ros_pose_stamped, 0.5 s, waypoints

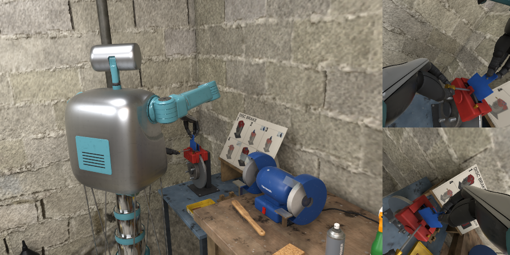R 471 -134 348, -16 -20 -97, 84 -54 -3, 0, tips 16 39 124, 21 54 125, 4 53 125. L 385 -73 269, 75 -59 -31, -60 -80 9, 1, tips 16 -35 124, 16 -57 125, 7 -45 63. Base. Camera -1051 -917 909, 85 44 -29, 45 -89 -5
right_pose: {position: {x: 0.4712, y: -0.1343, z: 0.3485}, orientation: {x: 0.869, y: 0.477, z: -0.119, w: 0.049}}
right_gripper: {position: 0.0000}
right_thumb: {thumb_x: 0.0159, thumb_y: 0.0388, thumb_z: 0.1245}
right_index: {index_x: 0.0214, index_y: 0.0543, index_z: 0.1250}
right_middle: {middle_x: 0.0040, middle_y: 0.0529, middle_z: 0.1254}
left_pose: {position: {x: 0.3853, y: -0.0726, z: 0.2685}, orientation: {x: 0.775, y: -0.231, z: 0.546, w: 0.218}}
left_gripper: {position: 0.0008}
left_thumb: {thumb_x: 0.0156, thumb_y: -0.0354, thumb_z: 0.1243}
left_index: {index_x: 0.0160, index_y: -0.0573, index_z: 0.1249}
left_middle: {middle_x: 0.0066, middle_y: -0.0451, middle_z: 0.0630}
base: {forward: 0.0000, left: 0.0000, turn_left: 0.000}

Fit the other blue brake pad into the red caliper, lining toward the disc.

right_pose: {position: {x: 0.4697, y: -0.1338, z: 0.3383}, orientation: {x: 0.861, y: 0.491, z: -0.124, w: 0.047}}
right_thumb: {thumb_x: 0.0162, thumb_y: 0.0536, thumb_z: 0.1193}
right_index: {index_x: 0.0199, index_y: 0.0461, index_z: 0.1215}
right_middle: {middle_x: 0.0045, middle_y: 0.0456, middle_z: 0.1217}
left_pose: {position: {x: 0.3851, y: -0.0727, z: 0.2687}, orientation: {x: 0.777, y: -0.227, z: 0.547, w: 0.215}}
left_gripper: {position: 0.0000}
left_thumb: {thumb_x: 0.0156, thumb_y: -0.0504, thumb_z: 0.1193}
left_index: {index_x: 0.0190, index_y: -0.0427, index_z: 0.1191}
left_middle: {middle_x: 0.0066, middle_y: -0.0452, middle_z: 0.0630}
base: {forward: -0.0004, left: -0.0001, turn_left: 0.000}
